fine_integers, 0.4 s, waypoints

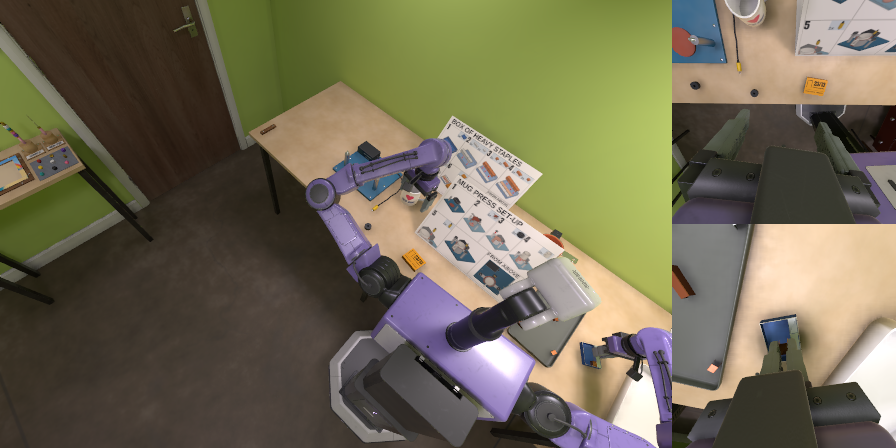R 473 -455 49, 0 0 -100, 45 -89 0, 12. L 369 330 310, 0 0 -100, -26 -97 0, 94. Base. Camera -278 152 1145, 40 31 -86, 67 -74 5
47346,-45460,4854,-30523,-7304,2,1199,36890,32975,30978,-31134,4121,-43,9400,0,0,0

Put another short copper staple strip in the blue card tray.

46892,-45771,4524,-30525,-7277,27,919,36900,33061,30911,-31182,4178,14,9400,-14,1,11
